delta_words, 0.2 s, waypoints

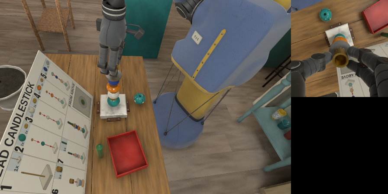R -47 403 433, 0 100 0, -24 0 -97, 29, tips 0 -26 176, 15 25 178, -15 25 178. Camera 663, 12 79 60, 99 -16 0

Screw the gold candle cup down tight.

R right 0 ccw 25 open 1t500499500i500501500m500500500
